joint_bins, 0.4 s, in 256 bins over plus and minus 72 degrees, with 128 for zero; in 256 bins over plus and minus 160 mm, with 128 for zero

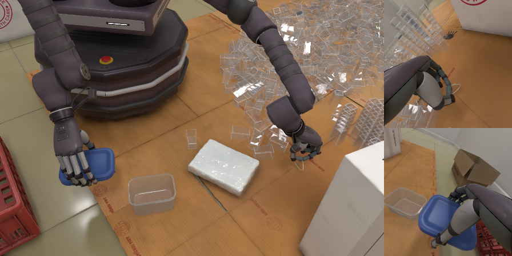R joints -29 77 -4 88 13 -20 -6, 604 151 172, -1 27 -96, 94 34 8, 106, tips 15 -21 138, 21 100 141, 4 100 141, -13 101 137, -28 101 121. L joints 86 95 83 50 33 -67 -87, 374 768 48, 0 0 -100, 34 -94 0, 0, tips 17 -34 121, 18 -47 123, 6 -36 72, -9 -34 63, -22 -34 57. Torso joints 20. Camera 1126 530 895, -70 -13 -70, -18 98 0

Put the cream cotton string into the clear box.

128 128 128 128 128 128 128 204 128 128 128 128 128 128 128 128 128 128 128 128 128 128 128 135 119 123 155 127 128 122 1 128 128 128 128 128 128 128 128 128 128 128 128 128 128 128 128
